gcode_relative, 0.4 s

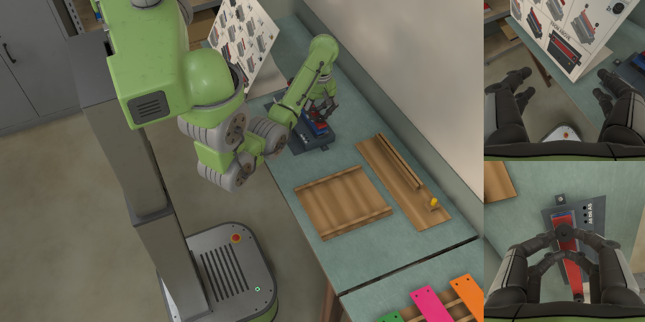R 472 62 957, 0 0 -100, -98 17 0, 21, tips 17 -18 147, 18 19 147, -18 6 142, -18 -5 142. L 254 307 955, 50 60 -62, 77 -64 0, 101, tips 18 59 146, 18 -58 147, -18 -58 146, -18 59 147. Base. Camera -43 -822 1999, 16 60 -78, 93 -36 -8

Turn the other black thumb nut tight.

T1 G91 G1 X0.6 Y-0.5 Z0.7 A0.1 B0.1 C-3.4 S6.2
T1 M100 (thumb) 0.3 -1.1 1.0
T1 M100 (index) -1.0 0.1 -0.5
T1 M100 (middle) 0.0 1.2 0.3
T2 G91 G1 X0.0 Y0.0 Z0.0 A0.0 B0.0 C0.0 S101.2
